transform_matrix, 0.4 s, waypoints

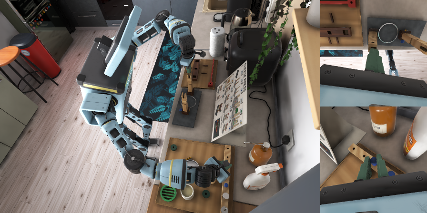R 695 -428 995, 58 51 -64, 65 -76 -2, 16. L 490 86 1140, 0 0 -100, -34 -94 0, 0. Base. Camera 570 -783 2028, -21 55 -81, 98 12 -17
right matrix: 0.490 0.653 0.578 0.695 0.405 -0.758 0.512 -0.428 0.772 -0.017 -0.636 0.995; gripper: 0.016
left matrix: 0.942 -0.337 0.000 0.490 -0.337 -0.942 -0.004 0.086 0.001 0.004 -1.000 1.140; gripper: 0.000
base: 0.000 0.000 0.000

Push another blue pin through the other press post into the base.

right matrix: 0.465 0.717 0.519 0.669 0.498 -0.697 0.517 -0.412 0.732 0.018 -0.681 1.049; gripper: 0.000
left matrix: 0.942 -0.337 0.000 0.490 -0.337 -0.942 -0.004 0.086 0.002 0.004 -1.000 1.135
